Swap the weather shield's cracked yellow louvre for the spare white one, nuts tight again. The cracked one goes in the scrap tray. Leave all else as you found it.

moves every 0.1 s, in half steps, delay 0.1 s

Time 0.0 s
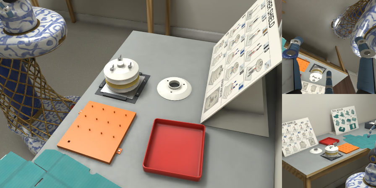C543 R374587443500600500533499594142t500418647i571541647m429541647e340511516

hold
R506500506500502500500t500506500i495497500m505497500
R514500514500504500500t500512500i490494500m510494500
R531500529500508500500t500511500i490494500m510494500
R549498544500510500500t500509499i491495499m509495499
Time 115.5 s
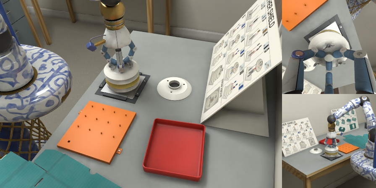C543 R477630429500600500487500599021t500481633i516509633m484509633e424533377

Rt500501498i497498497m504498497
Rt500503498i496498497m504498497
hold
R500496500m504498498
R500494500i496498498
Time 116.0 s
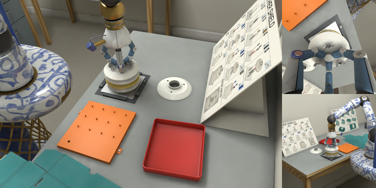C543 R477630429500600500487500599021t500481632i515509632m484509632e424533377

R500492500
R500490500m504497498
R500490500
hold
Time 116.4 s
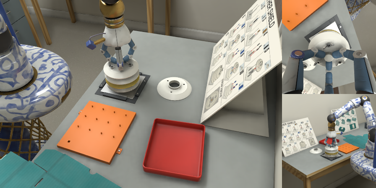C543 R477628429500600500487500599020t500481632i515509632m484509632e424533377

R500496500
hold
hold
R500500500
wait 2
R500496500
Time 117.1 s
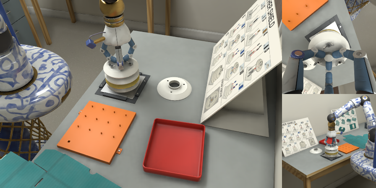C543 R477628429500600500487500599020t500481632i515509632m484509632e423533377

R500490500e499502496
R500480500
R500474500
R499478501
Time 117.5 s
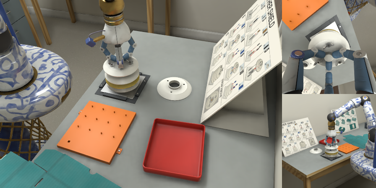C543 R478625429500600500487500599020t500481632i515509632m484509632e423532377

R499488499
hold
hold
hold
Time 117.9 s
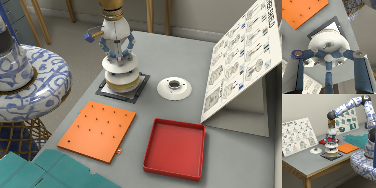C543 R477623429500600500487500599020t500481632i515509632m484509632e421531377

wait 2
R507496507
R515494513
R528496523t500502499i497497498
R541498533
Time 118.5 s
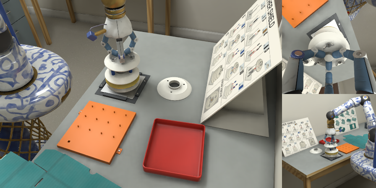C543 R480622431500600500487500599020t500481632i515509632m484509632e423532378

R559498548
R572500558e572530541
R580500564e578536550
R583500567e576540557
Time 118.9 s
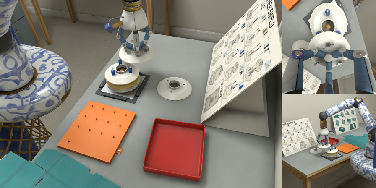C543 R493622442499600500487500599020t500481632i516508632m485508632e435536385

R582504568e570542563
R577512564e562544563
R566524553e552544555
R551536540e541542544
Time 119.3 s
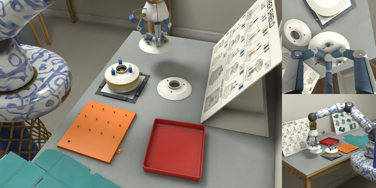C543 R510624455498600500487500599020t500481632i516508632m485508632e451546398

R535550527e531538528
R521562516e524534516
R510568507e517530503
R503566500500500497500e514530497
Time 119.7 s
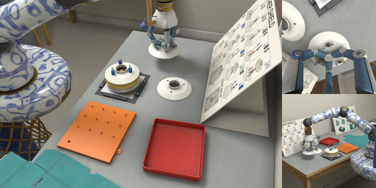C543 R516635461499600500487500599020t500481632i516508632m485508632e459554406

R501556499
R500544500
R499528499
R499516499
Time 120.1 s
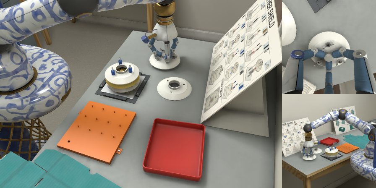C543 R517647461500600500487500599020t500481632i516508632m485508632e461560406

hold
R500502500
hold
Ri496499498m504497497
Rt500502500i497499499m503497498
Rt500501500i499500500m501499500
Rt500499500i501500500m499500500
Rm499501500
Rt500498500i502501500m498501500
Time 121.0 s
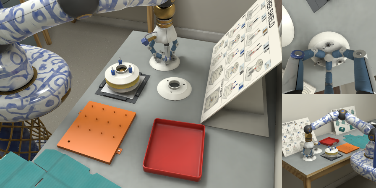C543 R517648461500600500487500599023t500480632i517508632m484509632e462561405

Rt500497500i502501500m498501500
Rt500497500i503502500m498501500
Rm497502500
Ri502502500
hold
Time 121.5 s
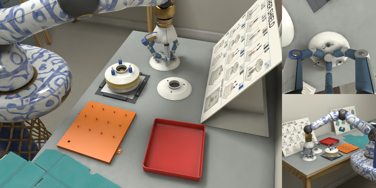C543 R517648461500600500487500599029t500477632i519510632m481510632e462561405

R500498500
R500494500
R500484500
R500466500
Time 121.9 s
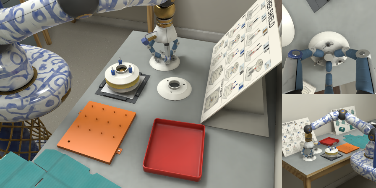C543 R517647461500600500487500599031t500477632i521511632m480511633e462561405

R499450501
R497436500
R499430499t500497500i502502500m498502500
R492430491t500492500i507504500m493504500e483470491
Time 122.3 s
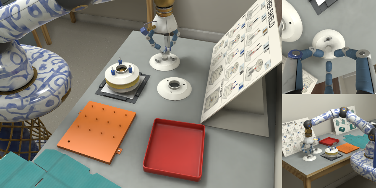C543 R516636461500600500487500599031t500476632i521511632m480511633e459556406

R479436484e476468479
R459452467
R439472450
R417486433
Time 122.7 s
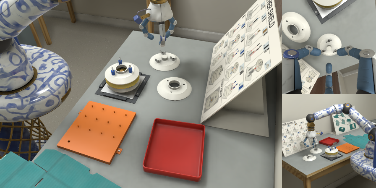C543 R510624456501600500487500599046t500469632i527515632m473515633e454548401

R401496420e421452423
R396500417
R400502419
R414506433
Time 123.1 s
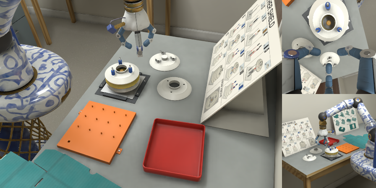C543 R490623439502600500487500599047t500468632i527515632m473515633e437537386

R435510449e442486462
R461512469
R480508483
hold
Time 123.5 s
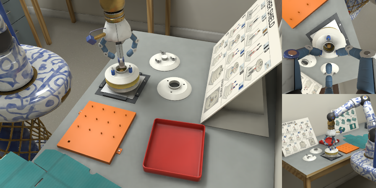C543 R478625430501600500487500599047t500468632i527515632m473515633e423532378

hold
R500500500
hold
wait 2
R500500500500498500500
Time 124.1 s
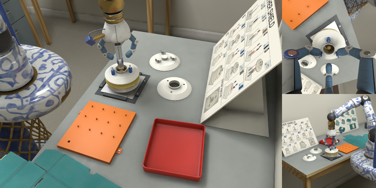C543 R478625429500600500487500599047t500468632i527515632m473515633e423532377

hold
hold
R500504500
R499510499500498500500
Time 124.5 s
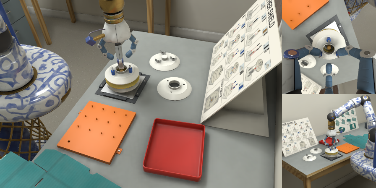C543 R478625429500600500486500599047t500468632i527515632m473515633e423532377

R499520499
R500530500
R500534500
R500530500
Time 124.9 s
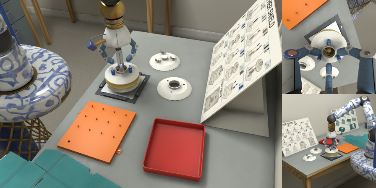C543 R478630429500600500485500599047t500468632i527515632m473515633e424533377

R500522500
R500514500t500502500i498499500m503499500
Rt500504500i496498500m505498500
Ri496498500
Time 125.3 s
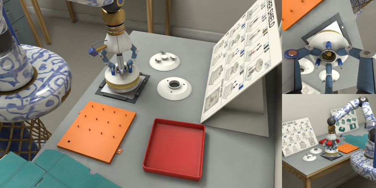C543 R478635429500600500485500599045t500470632i527515632m474515633e427535377

R500500500t500503500i496498500m504497500
Ri499499499m502499499
Rt500504499i496498498m504497498
Rm505497497
R500498500
R500492500
R500482500
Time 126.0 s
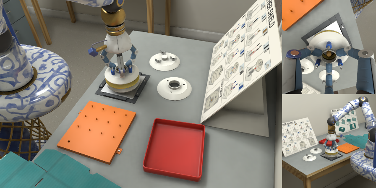C543 R478635429500600500485500599039t500472633i525514632m477514632e427535377

R500472500m504498498
R499466501
R500462500
R500464500
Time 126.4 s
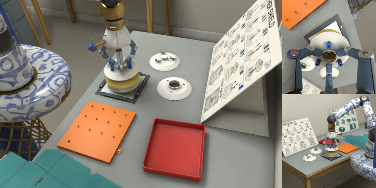C543 R478629429500600500485500599039t500472633i525514632m477514632e424533378

R500470500e490496496
R499482499
R500490500
R500496500
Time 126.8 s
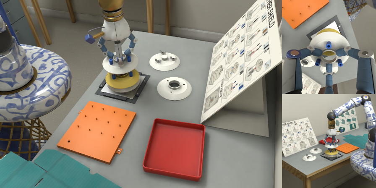C543 R477623429500600500485500599039t500472633i524514632m477514632e422531377

hold
hold
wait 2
R501494507
R504488518499500501500
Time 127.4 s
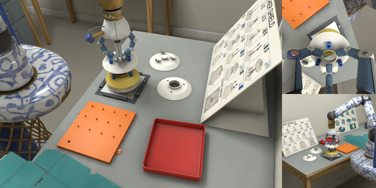C543 R478623429500600500485500599039t500472633i524514632m477514632e422531377

R507490535
R510496552
R512500569499500499500
R517500585
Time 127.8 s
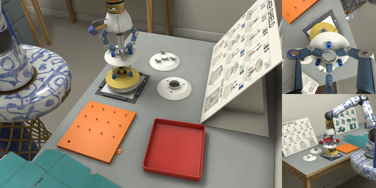C543 R479621438500600499485501599039t500472633i524514632m477514632e426531382

R519504596e562514560
R521512601500500500500e566522564
R521526598500500500500e565528568
R518536592499500499500e559532568
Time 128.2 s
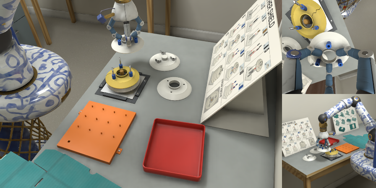C543 R483623458499600498485502599039t500472633i524514632m477514632e438533395

R514552576t500504498m503498499
R511564559
R508568540
R506566525500500500500
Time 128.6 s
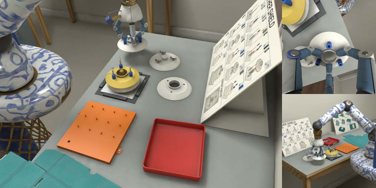C543 R486635474499600496485503599039t500473632i524514632m477514633e450541408

R503556511
R501546501
R499530499
R499518499
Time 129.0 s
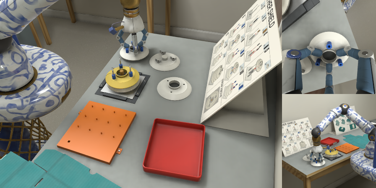C543 R487647476499600496485504599039t500473632i524514632m477514633e456547413

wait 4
R500500500t500503498
Rt500501500i499499500m501499500
Rt500499500i501500500m499500500
Rt500499500i501501500m499501500
Rt500498500i502501500m498501500
Rt500497500i502501500m498501500
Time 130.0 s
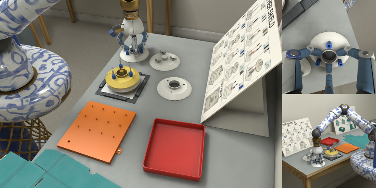C543 R487648476499600496485504599043t500471633i526515632m475515632e456548413

Rt500498500i502501500m498501500
Rm498501500
hold
R500494500i501501501m498501501e501502496
R500486500e499498493
R500468500i500501500m499500500e492486494
R500450497499502499500i499500500e482476493
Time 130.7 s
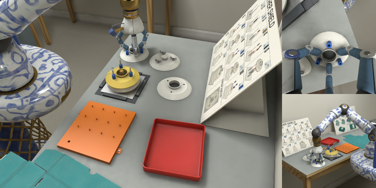C543 R487647476499600496485504599047t500469633i528516633m473516633e456548412

R499436493499510499500
R496430484501524499500
R494428472501548499500
R493436459501570499500
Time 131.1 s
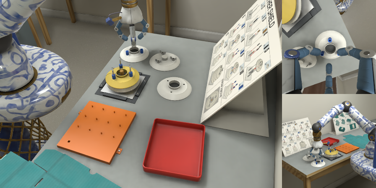C543 R486634474500600496494504600047t500469633i527516633m473516632e451541410

R489452443501584499500e444448477
R486470429501590499500e439450473
R483486415501594499500e434452476
R481496407501594499500e431456478
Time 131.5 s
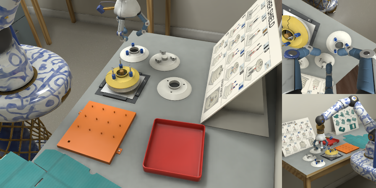C543 R484624463500600498550502587047t500469633i527516633m472516632e438529405

R481500404501594499500
R481500404501594499500
R482500416501594499500
R486500429503592500500
